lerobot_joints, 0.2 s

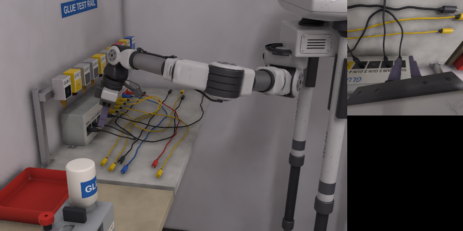R joints -56 102 87 98 -89 -78 -47, 824 55 85, 32 1 -95, -5 100 -1, 21. Torso joints 575. Base. Camera 588 1285 573, 1 -93 -36, -100 0 -1
{"j1.pos": -56.1, "j2.pos": 101.8, "j3.pos": 86.8, "j4.pos": 98.4, "j5.pos": -89.0, "j6.pos": -78.2, "j7.pos": -47.0, "grip.pos": 19, "t1.pos": 574.7, "forward.pos": 0.0, "left.pos": 0.0, "turn_left.pos": 0.0}

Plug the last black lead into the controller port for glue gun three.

{"j1.pos": -57.5, "j2.pos": 103.6, "j3.pos": 86.7, "j4.pos": 100.4, "j5.pos": -89.2, "j6.pos": -82.2, "j7.pos": -61.7, "grip.pos": 19, "t1.pos": 574.5, "forward.pos": 0.1, "left.pos": 0.0, "turn_left.pos": 0.0}
